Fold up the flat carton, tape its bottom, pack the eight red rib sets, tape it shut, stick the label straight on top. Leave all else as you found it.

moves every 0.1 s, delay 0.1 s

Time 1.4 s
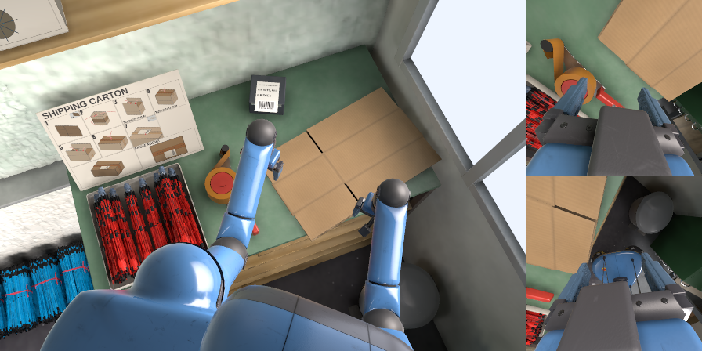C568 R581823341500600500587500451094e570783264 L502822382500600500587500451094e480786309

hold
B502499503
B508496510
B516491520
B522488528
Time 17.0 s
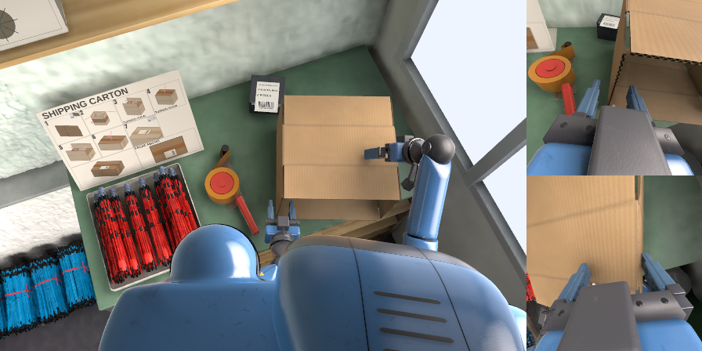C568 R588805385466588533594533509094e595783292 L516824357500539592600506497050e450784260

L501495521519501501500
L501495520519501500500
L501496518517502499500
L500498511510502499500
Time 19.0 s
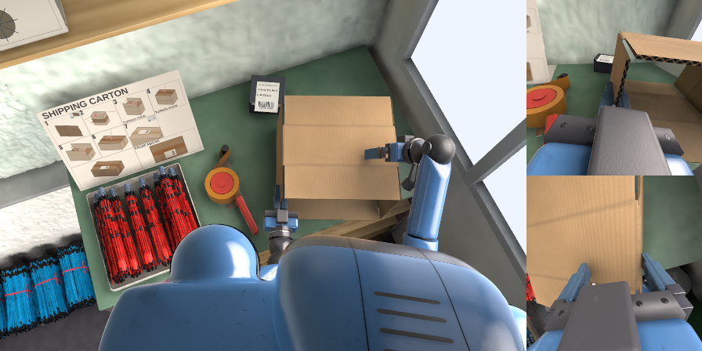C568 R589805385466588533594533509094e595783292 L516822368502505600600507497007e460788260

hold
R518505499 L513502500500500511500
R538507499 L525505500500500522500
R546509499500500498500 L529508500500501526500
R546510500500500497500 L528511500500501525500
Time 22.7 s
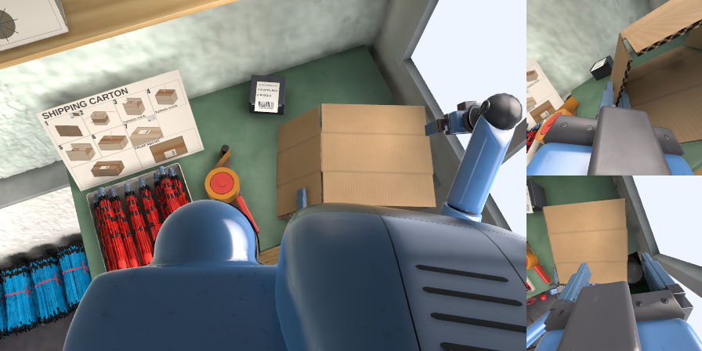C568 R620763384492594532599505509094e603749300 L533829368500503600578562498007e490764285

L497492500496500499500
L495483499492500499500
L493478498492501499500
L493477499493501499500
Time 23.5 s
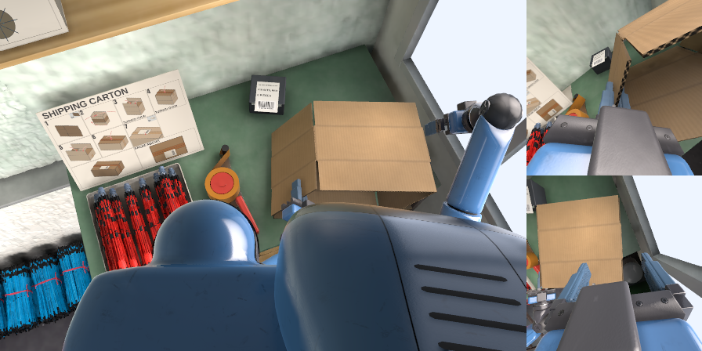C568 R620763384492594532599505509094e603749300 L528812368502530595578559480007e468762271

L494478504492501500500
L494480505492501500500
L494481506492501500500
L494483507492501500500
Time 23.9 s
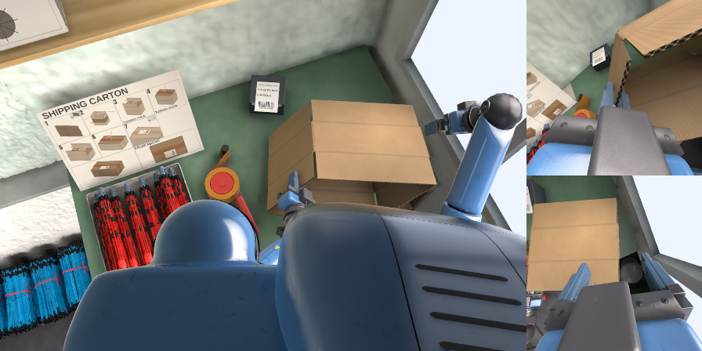C568 R620763384492594532599505509094e603749300 L526803370503543590577556470007e465761266

L495484507492501500500
L495484507491501501500
L493480511488502501500
L491476516484502501500
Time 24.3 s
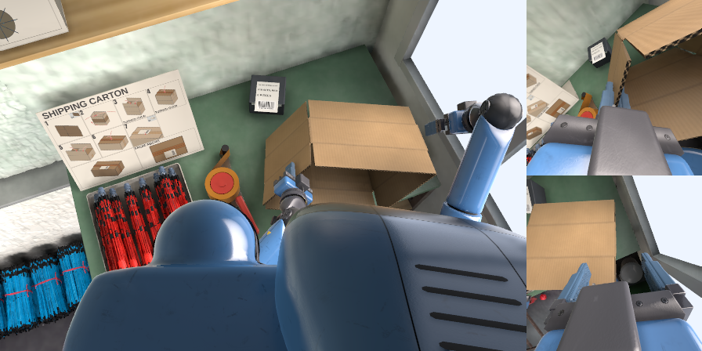C568 R620763384492594532599505509094e603749300 L523796373504556583576552461007e468761264

L492476520482502501500
L493479521482503502500
L494482522482503502500
L494484524482503502500
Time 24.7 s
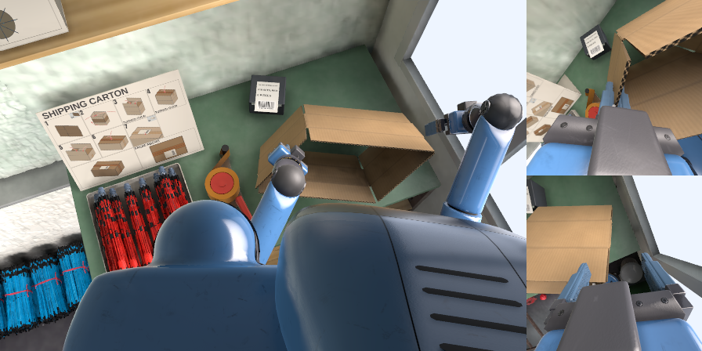C568 R620763383492594532599505509094e603749300 L520787381505575566573543447007e480764274

L495488525482503502500
L496492525482502502500
L497496525482502503500
L498500524482503503500
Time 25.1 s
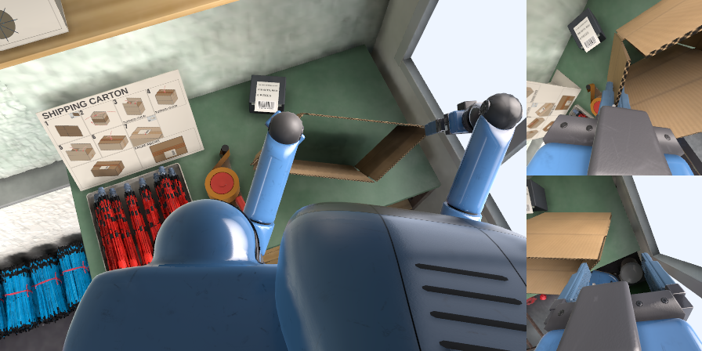C568 R620763384493594532599505509094e603749300 L517782393503592539569526432007e490762299

L498504524482503503500
L499508525482502503500
L500512524482502503500
L500514523483502503500
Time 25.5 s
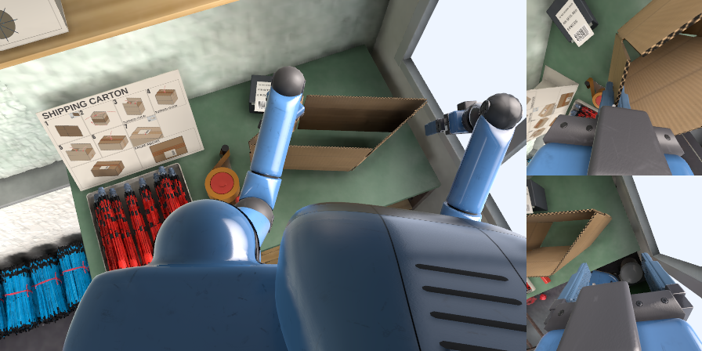C568 R620763384493594532599505509094e603749300 L517785405498599510565509425007e496753323

L500510515489502502500
hold
L500502498500500500500
hold
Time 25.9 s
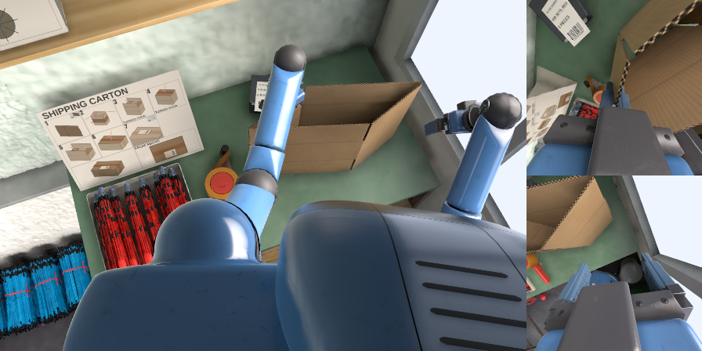C568 R620763384492594532599505509094e603749300 L517788410496600497563500423007e499745336

R499499500500501500460
R493500511500509500460
R484502524500519499460
R479502529500524498500
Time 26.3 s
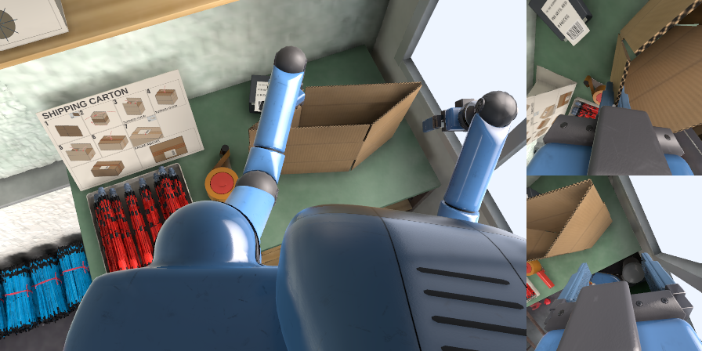C568 R618763387496594533600505499094e602748301 L517788410496600497564500423007e499745336

R478502528500525498500
R478501527501525499467
R478500527501525499500
R478500527501525498500
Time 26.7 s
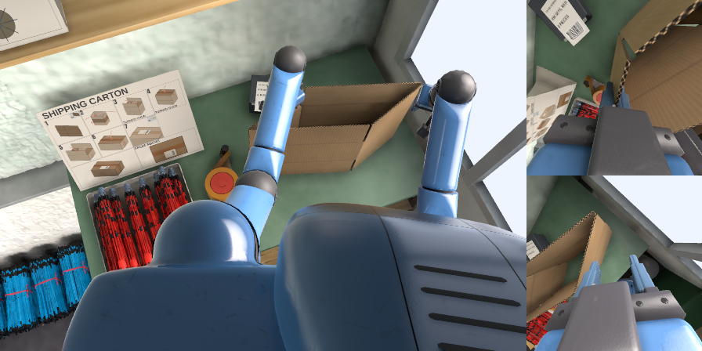C568 R608764399511594531592502461054e595744308 L517788410496600497564500423007e499745336

R477501526502525498500
R479506521502526498500
R483512516502525497500
R490510509501516498500
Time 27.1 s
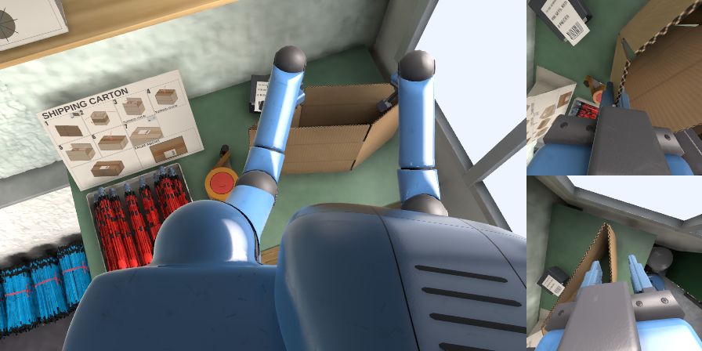C568 R599766410526593525570501428050e587735318 L517788410496600497564500423007e499745336

hold
R500500500
R500500500501500500500
hold
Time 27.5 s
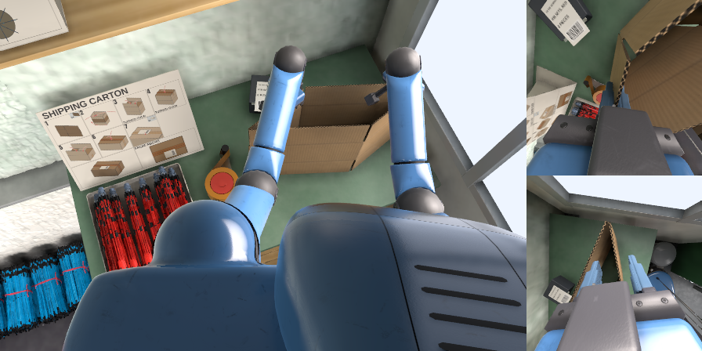C568 R597768411529593523563500422050e584732320 L517788410496600497563500423007e499745336

R500501500
R499510499497500503500
R498521497494499506500
R498525496494499507500
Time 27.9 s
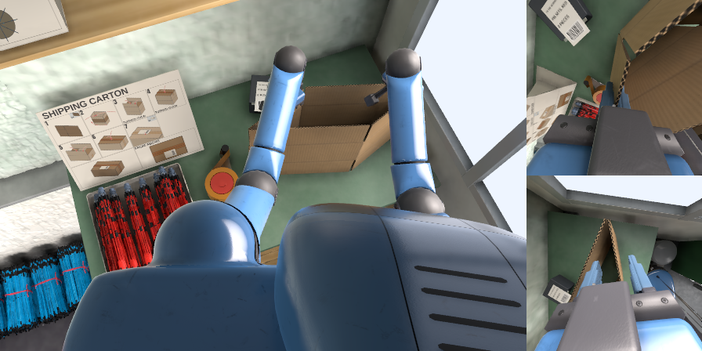C568 R597771411526594521562500422050e584732320 L517788410496600497563500423007e499745336

R499525497494500507500
R499522498495500506500
R498520499497500505500
R499520499497500505500
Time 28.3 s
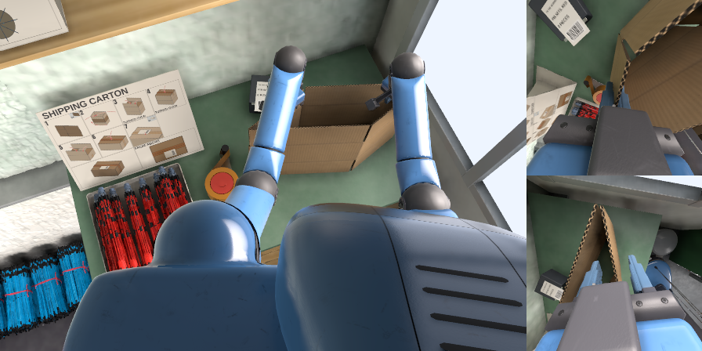C568 R596782410517598513563500422050e586730322 L517788410496600497564500423007e499745336

R500519499497500504500
R500512500
R499504500
hold
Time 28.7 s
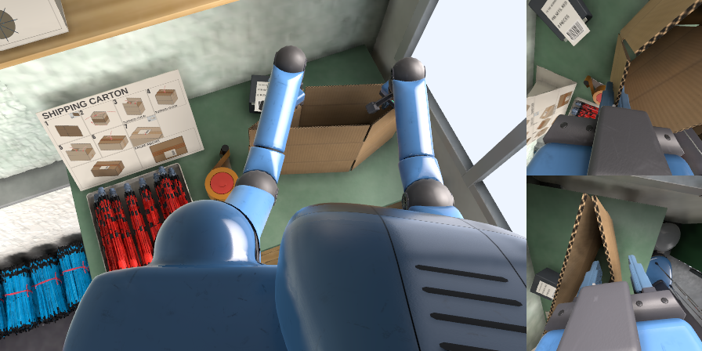C568 R596788410513599510563500422050e588728324 L517788410496600497564500423007e499745336

hold
R500500500499500501460
R500500500499500501460
R500500500500500500460
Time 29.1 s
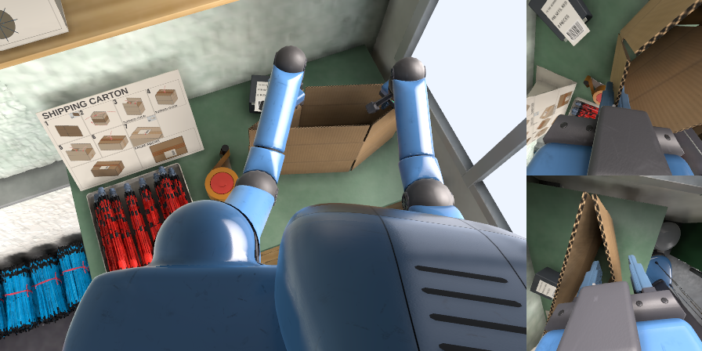C568 R595788410512599510563500422050e588728324 L517788410496600497564500423007e499745336

R500500500
R500500500500500500461
hold
hold
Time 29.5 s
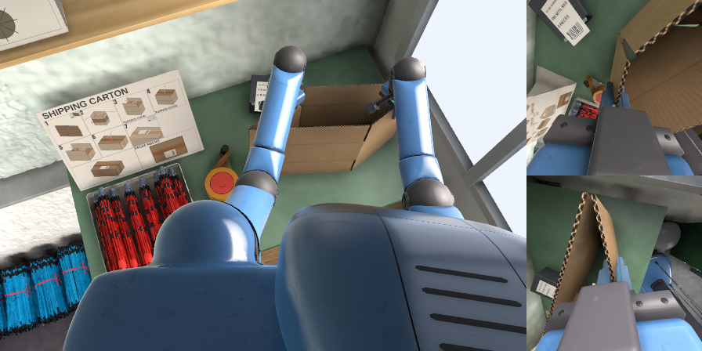C568 R595788409512599510563500422010e588728324 L517788410496600497564500423007e499745336

hold
hold
hold
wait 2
R499500493500485500500 L497501501500485500500
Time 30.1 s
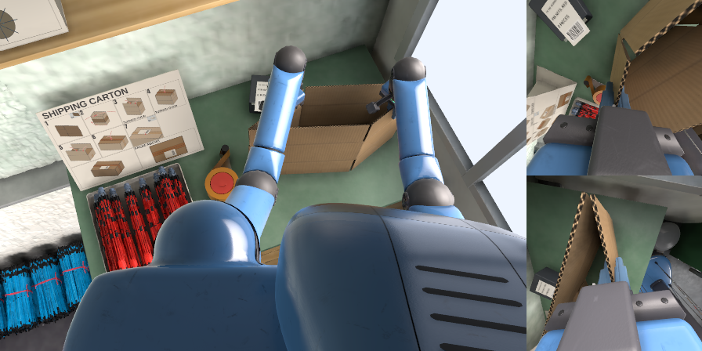C568 R596788409512599510563500422007e588728324 L517788410496600497563500423007e499745336

R498500486500469500500 L495501502500469500500
R498500483500464500500 L494501503500464500500
R498500483500464500500 L494501502500464500500
R498500484500464500500 L493501501499464500500
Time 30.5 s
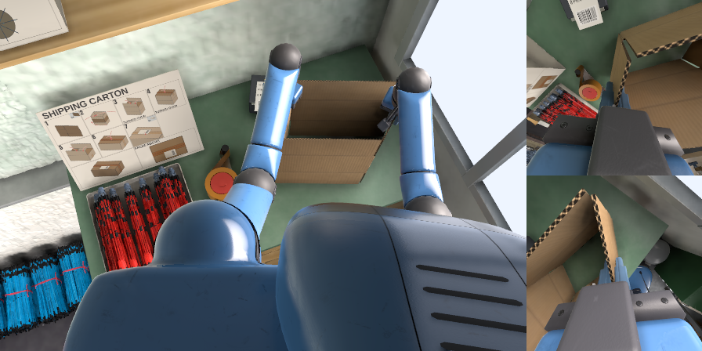C568 R595788405508599513587500450007e589736317 L515788411498600496587500450007e498744337

R497500484500464500500 L493501501499464500500
R497500484500465500500 L493501500500464500500
R497501483500464500500 L493501499499464500500
R497500483500464500500 L493501498499463500500
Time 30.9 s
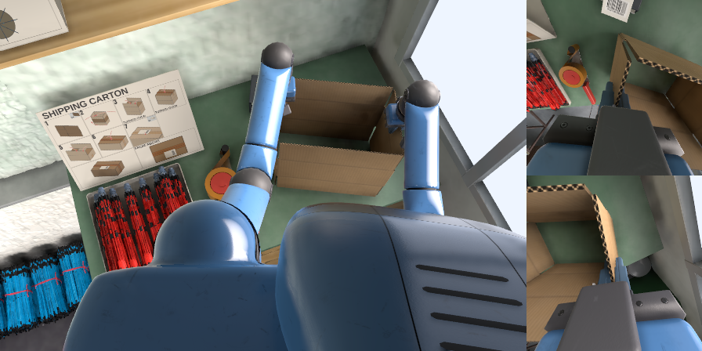C568 R594788396498599516600500510007e590743309 L512788411501600495600500510007e496744337

R497500483500464500500 L494501496499464500500
R498500483500464500500 L494501496499464500500
R498500484500467500500 L495501496499466500500
R499500491500480500500 L496501497499479500500
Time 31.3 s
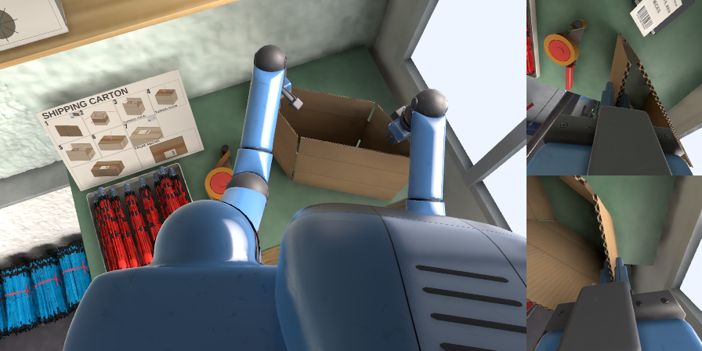C568 R592788389490599513580500560009e591747304 L510788410504600496580499560009e494746336

R500501496500495500500 L497501500500494500500
R500501499500515500500 L500501503500515500500
R501501499500532500500 L503501505500533500500
R501500500500539500500 L505501504500540500500
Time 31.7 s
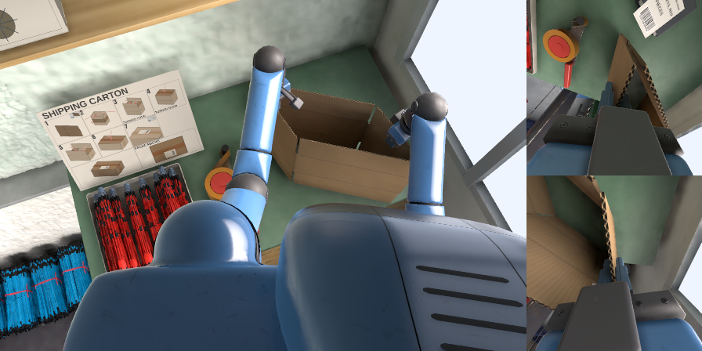C568 R592788387491599513581500559009e591748302 L510788410504600496580499560009e493746335

R501500501500541500500 L506501502500540501500
R501500501500541500500 L507501501500540501500
R500500500500538500500 L507501500500538500500
R500500500500523500500 L504501500500523500500
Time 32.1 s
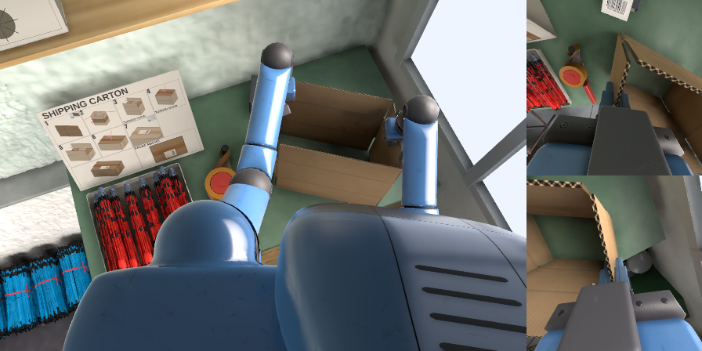C568 R592788387501599516600500494007e589749301 L513788411500600494600500495007e496744337

L502501500500508500500
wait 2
R500500500500500500540
R500500500500501500540
R500500500500501500540
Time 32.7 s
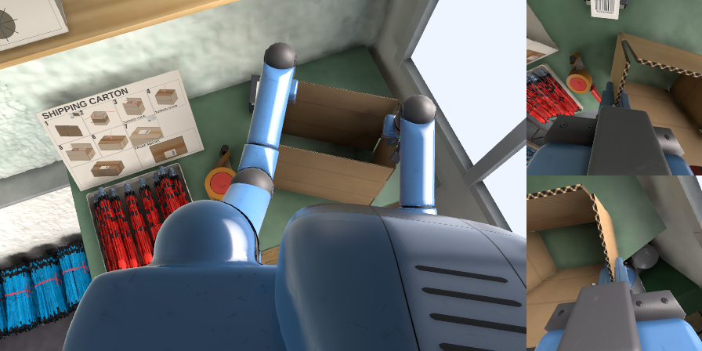C568 R592788387503599515598500481007e589749301 L513788411499600495598500482007e496744338

R500500500500500500540
R500500500500500500539
hold
hold
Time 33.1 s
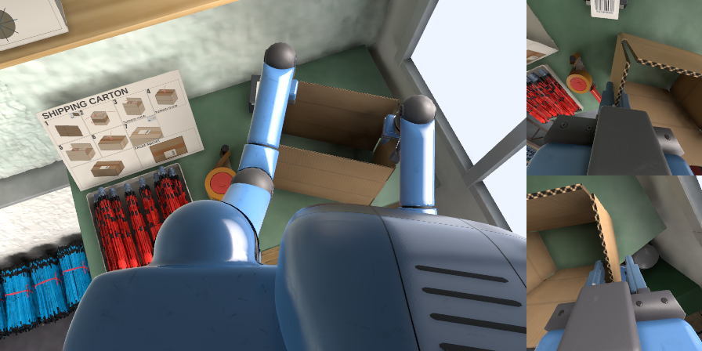C568 R592788387503599515598500481046e589749301 L513788411499600495598500481007e496744338

hold
R500489501503500500500
R500470502507500499500
R501458505511500498500
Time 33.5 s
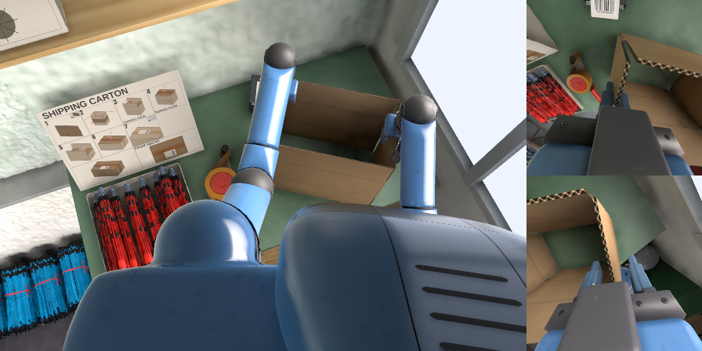C568 R592784388503598519598500481050e589750300 L513788411499600495598500481007e496744338

R502456509515500497500
R505463509515495502500
R510475505512487512500
R515488499509481518500
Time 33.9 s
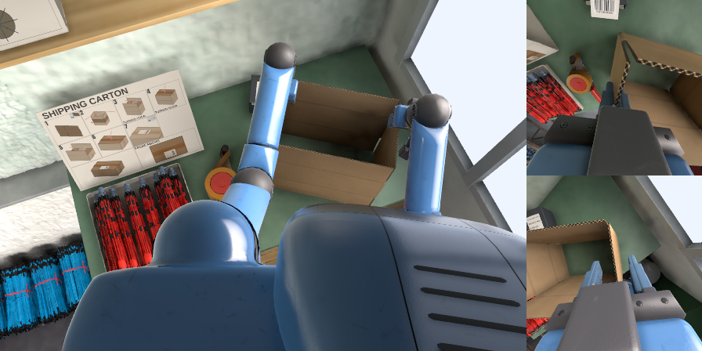C568 R594767391500592539599506487050e589751298 L513788411499600495598499481007e497744338

R514498491509478519500
R511503485510479520500
R508505480512481521500
R505505476513482521500
